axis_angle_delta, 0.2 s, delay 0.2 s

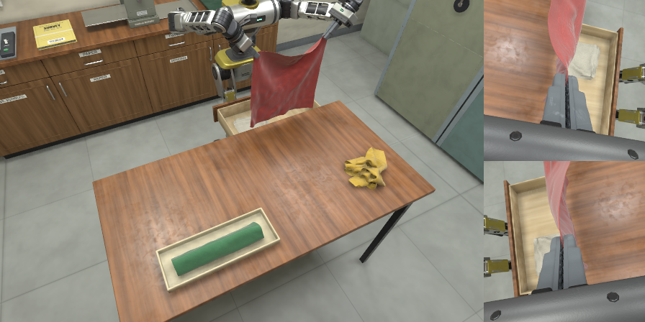R 498 -199 1212, 1 65 -76, 100 -1 0, 2. L 500 134 1216, 0 -65 -76, -100 0 0, 2. Base. Camera 1453 -721 1845, -58 28 -76, 43 90 1

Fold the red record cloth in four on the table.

right position: 0.1 0.0 0.2; rotation: -0.73 0.40 0.55 0.7; gripper: 0.0
left position: 0.0 0.0 -0.2; gripper: 0.0
base: 0.0 0.0 0.0
